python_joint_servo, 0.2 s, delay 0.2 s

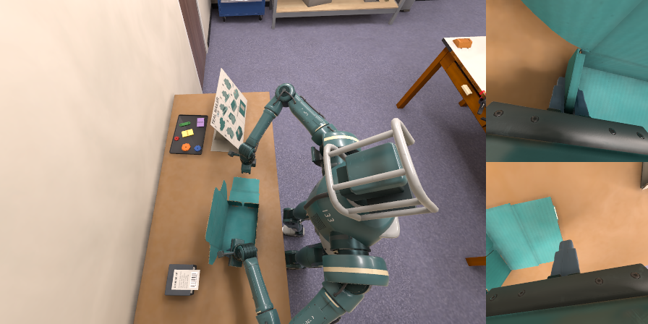R joints 101 55 -124 113 -94 64 60, 401 -257 77, 0 1 -100, -5 -100 -1, 0. L joints 59 45 -86 112 -141 72 71, 464 160 28, 43 -2 -90, -5 -100 0, 9. Torso joints 465. Base. Camera 359 248 1135, 6 -46 -88, -100 -7 -3
right.servo_j([1.755, 0.963, -2.160, 1.976, -1.644, 1.123, 1.049])
right.gripper.move(0.000)
left.servo_j([1.029, 0.780, -1.509, 1.949, -2.469, 1.253, 1.247])
left.gripper.move(0.009)
torso.move(0.465)
base.move(0.000, 0.000, 0.000)

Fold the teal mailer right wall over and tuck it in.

right.servo_j([1.589, 0.901, -2.151, 1.868, -1.738, 1.041, 1.060])
right.gripper.move(0.001)
left.servo_j([0.990, 0.784, -1.520, 1.946, -2.568, 1.218, 1.286])
left.gripper.move(0.000)
